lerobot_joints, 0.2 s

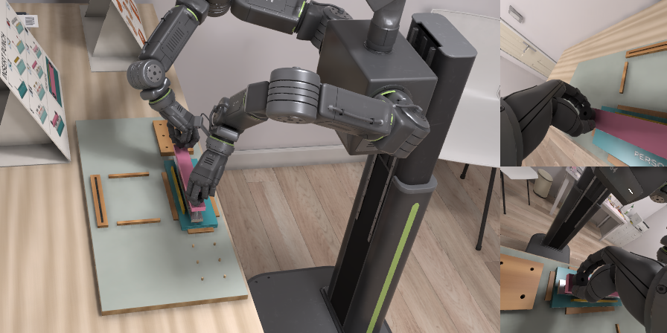R joints 103 26 -123 82 143 -78 -116, 463 -105 103, 0 0 -100, -89 46 0, 20, tips 13 23 104, 20 55 105, 5 56 105, -8 34 53, -18 33 48. L joints 118 12 -134 116 79 -76 149, 464 102 103, 0 0 -100, -66 -75 0, 20, tips 12 -22 104, 20 -54 105, 5 -54 104, -8 -34 53, -18 -33 48. Torso joints 689. Base. Camera 827 1305 1208, -29 -73 -62, -96 26 14
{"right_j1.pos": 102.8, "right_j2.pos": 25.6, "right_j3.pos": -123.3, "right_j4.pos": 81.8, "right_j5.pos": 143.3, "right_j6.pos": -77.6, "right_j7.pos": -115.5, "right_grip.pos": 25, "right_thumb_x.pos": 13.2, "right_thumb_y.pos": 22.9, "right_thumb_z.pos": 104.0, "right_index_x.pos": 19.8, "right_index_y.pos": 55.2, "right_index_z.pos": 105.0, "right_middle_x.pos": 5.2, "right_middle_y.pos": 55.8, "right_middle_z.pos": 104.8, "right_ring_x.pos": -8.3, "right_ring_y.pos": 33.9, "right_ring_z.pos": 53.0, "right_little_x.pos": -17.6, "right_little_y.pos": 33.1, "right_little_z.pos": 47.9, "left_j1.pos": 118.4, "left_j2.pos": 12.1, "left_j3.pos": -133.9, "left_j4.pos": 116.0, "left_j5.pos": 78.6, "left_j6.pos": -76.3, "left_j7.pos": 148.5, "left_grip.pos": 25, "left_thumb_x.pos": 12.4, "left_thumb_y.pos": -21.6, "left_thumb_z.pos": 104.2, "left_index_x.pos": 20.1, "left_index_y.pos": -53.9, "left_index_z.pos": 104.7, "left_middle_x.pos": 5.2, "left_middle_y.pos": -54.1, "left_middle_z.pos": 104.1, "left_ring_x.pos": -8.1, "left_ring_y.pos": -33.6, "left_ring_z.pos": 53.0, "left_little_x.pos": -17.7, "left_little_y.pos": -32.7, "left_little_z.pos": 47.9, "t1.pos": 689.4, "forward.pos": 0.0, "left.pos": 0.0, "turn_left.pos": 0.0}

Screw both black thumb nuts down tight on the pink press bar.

{"right_j1.pos": 103.2, "right_j2.pos": 35.6, "right_j3.pos": -121.6, "right_j4.pos": 92.0, "right_j5.pos": 141.5, "right_j6.pos": -59.7, "right_j7.pos": -90.0, "right_grip.pos": 6, "right_thumb_x.pos": 14.2, "right_thumb_y.pos": 39.9, "right_thumb_z.pos": 99.0, "right_index_x.pos": 18.8, "right_index_y.pos": 46.2, "right_index_z.pos": 103.0, "right_middle_x.pos": 5.2, "right_middle_y.pos": 47.8, "right_middle_z.pos": 101.8, "right_ring_x.pos": -8.3, "right_ring_y.pos": 33.9, "right_ring_z.pos": 51.0, "right_little_x.pos": -17.0, "right_little_y.pos": 34.1, "right_little_z.pos": 46.4, "left_j1.pos": 121.4, "left_j2.pos": 19.3, "left_j3.pos": -138.2, "left_j4.pos": 125.0, "left_j5.pos": 58.5, "left_j6.pos": -63.8, "left_j7.pos": 131.4, "left_grip.pos": 6, "left_thumb_x.pos": 15.0, "left_thumb_y.pos": -46.0, "left_thumb_z.pos": 95.2, "left_index_x.pos": 18.6, "left_index_y.pos": -43.7, "left_index_z.pos": 101.6, "left_middle_x.pos": 5.0, "left_middle_y.pos": -43.6, "left_middle_z.pos": 100.1, "left_ring_x.pos": -8.1, "left_ring_y.pos": -33.6, "left_ring_z.pos": 51.0, "left_little_x.pos": -16.8, "left_little_y.pos": -33.1, "left_little_z.pos": 46.7, "t1.pos": 689.1, "forward.pos": 0.0, "left.pos": 0.0, "turn_left.pos": 0.0}
